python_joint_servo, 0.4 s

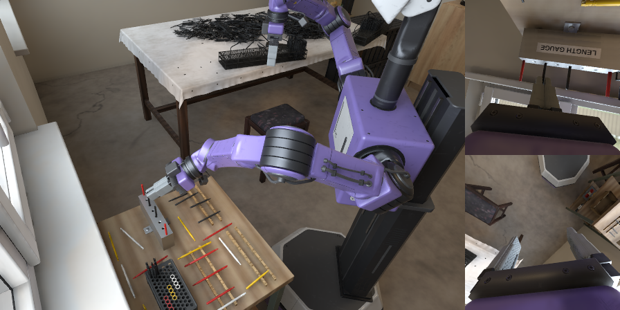R joints 154 64 64 111 5 -144 105, 369 -282 335, 0 0 -100, 0 100 0, 94. L joints 125 22 36 102 -107 -77 146, 652 228 107, 76 42 -50, -49 87 -1, 4. Torso joints 601. Camera 358 795 789, 9 -75 -65, -99 -16 4
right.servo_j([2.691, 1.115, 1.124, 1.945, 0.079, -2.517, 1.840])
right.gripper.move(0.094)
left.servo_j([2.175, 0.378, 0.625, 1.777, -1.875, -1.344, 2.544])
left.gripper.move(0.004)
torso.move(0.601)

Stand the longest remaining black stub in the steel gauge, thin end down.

left.servo_j([2.153, 0.366, 0.619, 1.763, -1.880, -1.339, 2.547])
left.gripper.move(0.000)
